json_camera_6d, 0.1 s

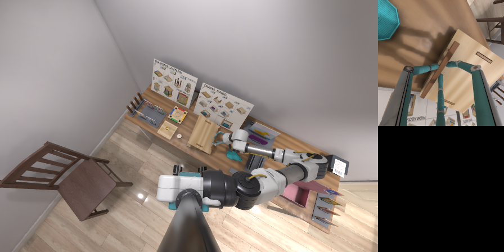R 213 119 1203, -39 18 90, -84 -47 -27, 25, tips 0 -12 201, 19 10 199, -20 10 200. Base. Camera 1234, -1 -36 -93
{"arm": {"position": [0.213, 0.119, 1.203], "rotation": [-0.375, 0.864, -0.336, -0.843, -0.469, -0.266], "gripper": 0.025, "thumb": [0.000, -0.012, 0.201], "index": [0.019, 0.010, 0.199], "middle": [-0.020, 0.010, 0.200]}, "base": [0.000, 0.000, 0.000]}

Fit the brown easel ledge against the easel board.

{"arm": {"position": [0.214, 0.121, 1.203], "rotation": [-0.375, 0.864, -0.335, -0.843, -0.469, -0.265], "gripper": 0.010, "thumb": [0.000, -0.005, 0.198], "index": [0.018, 0.004, 0.198], "middle": [-0.020, 0.005, 0.199]}, "base": [0.000, 0.000, 0.000]}
